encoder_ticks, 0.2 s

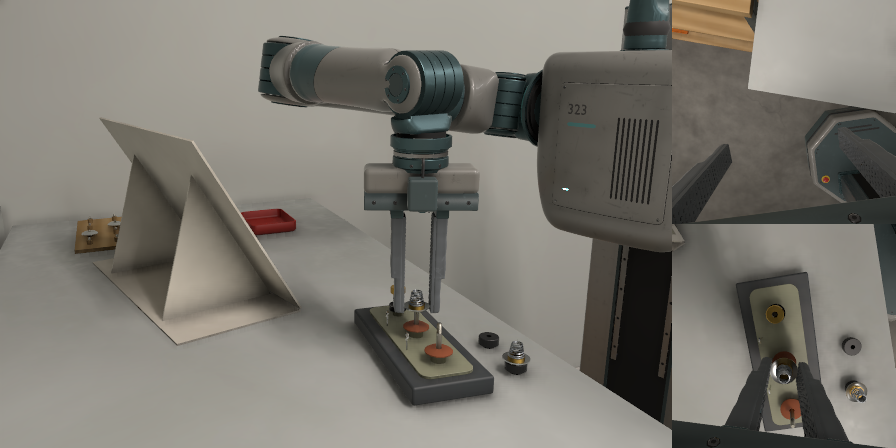R joints 100 18 -93 104 -81 88 -143, 542 -4 74, 0 0 -100, -76 66 0, 31. L joints -16 129 24 122 124 -74 41, 446 372 197, 0 0 -100, 0 -100 0, 128. Torso joints 556. Base. Camera 1051 489 361, -60 -76 -26, -79 62 -1
3185,2249,991,3234,1125,3049,423,31,1871,3516,2315,3435,3463,1208,2509,128,556,0,0,2048

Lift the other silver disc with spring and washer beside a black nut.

3202,2246,1005,3234,1145,3063,427,1,1871,3516,2315,3435,3463,1208,2509,128,556,0,0,2048
